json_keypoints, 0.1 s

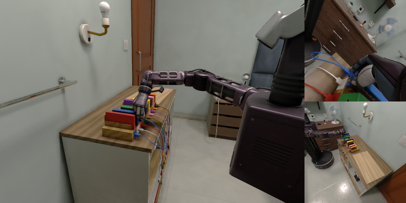R 549 -21 876, 8 8 -99, -43 90 4, 8, tips 14 29 104, 21 50 105, 6 48 105, -9 36 47, -18 36 43. Base. Camera 54 476 1214, 61 -71 -34, -75 -66 3
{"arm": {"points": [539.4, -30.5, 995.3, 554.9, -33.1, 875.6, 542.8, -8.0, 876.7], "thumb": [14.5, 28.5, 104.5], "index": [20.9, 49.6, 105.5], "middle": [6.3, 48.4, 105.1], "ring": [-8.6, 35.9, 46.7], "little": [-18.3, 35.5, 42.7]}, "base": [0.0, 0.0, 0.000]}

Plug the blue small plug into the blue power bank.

{"arm": {"points": [539.5, -31.2, 993.1, 553.5, -30.4, 873.5, 544.8, -12.4, 874.3], "thumb": [14.0, 32.5, 103.5], "index": [20.9, 47.6, 105.0], "middle": [5.8, 45.4, 104.1], "ring": [-8.8, 35.3, 47.2], "little": [-17.8, 35.1, 42.8]}, "base": [0.1, 0.0, 0.000]}
